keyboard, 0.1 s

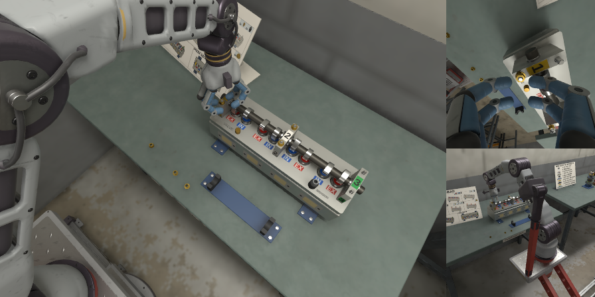R -4 575 398, 8 98 -18, 91 0 41, 24, tips 18 -20 131, 18 20 131, -18 20 130, -18 -19 131. Base. Camera 1639, -1 91 42, 100 1 0

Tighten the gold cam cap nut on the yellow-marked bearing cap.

> d3 w3 q12
